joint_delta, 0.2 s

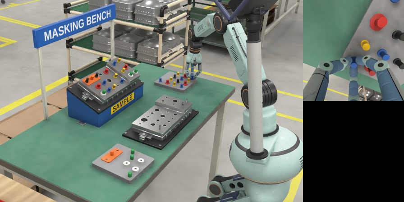R joints 38 32 83 8 56 -41, 431 -344 37, 0 0 -100, 100 -2 0, 10, tips 0 -12 147, 12 7 147, -12 7 147. Torso joints 169. Base. Camera -379 1573 949, 43 -77 -46, -86 -51 4

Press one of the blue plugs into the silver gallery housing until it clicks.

R500499500500501500490t500502499i497498498m503498498 B500500500
